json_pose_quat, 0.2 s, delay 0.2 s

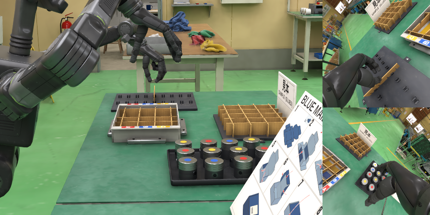R 447 -226 275, 0 0 -100, 100 0 0, 96, tips 15 -12 123, 21 106 124, 4 106 125, -13 107 122, -28 104 102. L 537 363 95, -1 2 -100, -92 39 2, 13, tips 15 -33 125, 24 -61 125, 6 -61 125, -10 -40 65, -21 -39 60. Base. Camera 233 -1532 486, 17 95 -26, 98 -18 -2
{"right": {"position": [0.447, -0.226, 0.275], "rotation": [0.001, -0.707, -0.707, 0.001], "gripper": 0.096, "thumb": [0.015, -0.012, 0.123], "index": [0.021, 0.106, 0.124], "middle": [0.004, 0.106, 0.125], "ring": [-0.013, 0.107, 0.122], "little": [-0.028, 0.104, 0.102]}, "left": {"position": [0.537, 0.363, 0.095], "rotation": [0.000, -0.554, 0.833, 0.012], "gripper": 0.013, "thumb": [0.015, -0.033, 0.125], "index": [0.024, -0.061, 0.125], "middle": [0.006, -0.061, 0.125], "ring": [-0.010, -0.040, 0.065], "little": [-0.021, -0.039, 0.060]}, "base": [0.000, 0.000, 0.000]}

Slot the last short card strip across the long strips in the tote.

{"left": {"position": [0.545, 0.391, 0.073], "rotation": [0.000, -0.623, 0.782, -0.001], "ring": [-0.010, -0.040, 0.066], "little": [-0.021, -0.039, 0.059]}}
